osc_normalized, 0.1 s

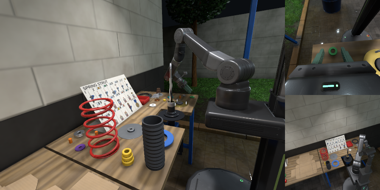R 342 -408 60, -71 -2 -71, -2 100 0, 56. Base. Camera 128 794 418, 49 -82 -30, -87 -49 -8

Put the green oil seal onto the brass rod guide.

[-0.031, -0.003, -0.065, 0.000, 0.000, 0.000, -0.02, 0.000, 0.000, 0.000]
